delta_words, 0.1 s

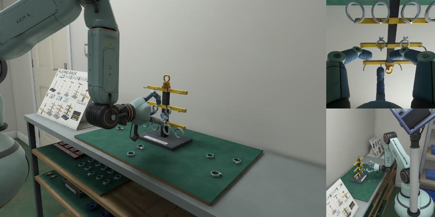R -7 191 795, 63 10 77, -64 -50 59, 40, tips 0 -28 132, 24 14 133, -24 14 132. Base. Camera 356, 1 23 97, 100 -4 0

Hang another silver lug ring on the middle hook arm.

R left 4 down 1 near 4 tipaway 0 close 1t500500499i500500499m500500500 B500500500
